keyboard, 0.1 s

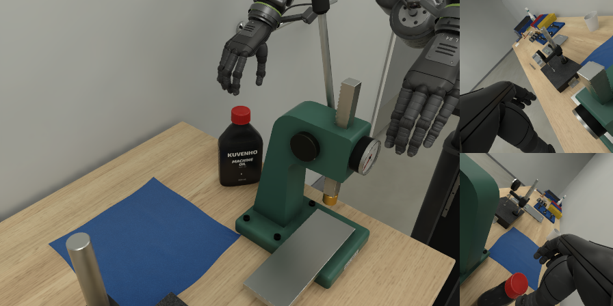R 32 378 728, -5 99 -14, -68 -14 -72, 60, tips 13 3 104, 18 76 106, 3 75 105, -10 76 102, -24 78 91. L 231 296 455, 0 100 0, 66 0 75, 81, tips 13 10 103, 18 -89 104, 3 -90 105, -11 -90 102, -24 -88 86. Camera 1513, 0 60 80, 100 0 0

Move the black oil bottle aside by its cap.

R> f11 s1 e1
